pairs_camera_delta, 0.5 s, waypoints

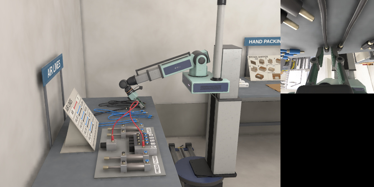R 14 98 2316, 64 76 10, 18 -28 94, 20. Base. Camera 1591, -1 -96 -28

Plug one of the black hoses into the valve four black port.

position x=+0 y=+0 z=+0 grip=-20 | base forward=+0 left=+0 turn_left=+0.0
